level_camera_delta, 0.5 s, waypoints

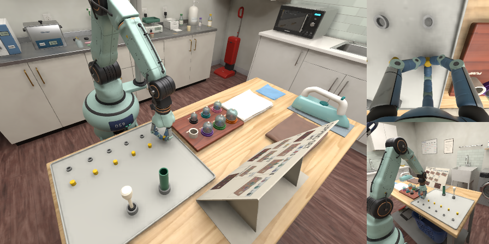R -65 563 554, 0 100 1, 99 0 12, 10, tips 0 -14 144, 12 6 144, -11 6 143. Base. Camera 588, 2 65 76, 100 -4 0

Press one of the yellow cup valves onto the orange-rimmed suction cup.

R518433508500500500490t500515493i482490489m518490489
